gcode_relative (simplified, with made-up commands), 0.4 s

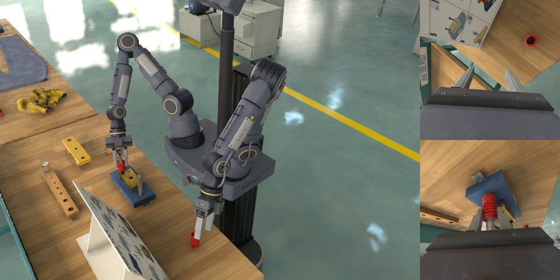R 367 -218 76, 29 50 -82, -86 51 0, 31. L 398 363 181, 38 18 -91, -84 -33 -42, 70. Base. Camera 911 948 1087, -55 -60 -58, -75 66 2

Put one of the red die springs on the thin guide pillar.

T1 G91 G1 X0.1 Y0.5 Z-3.6 A0.0 B0.0 C0.0 S0.0
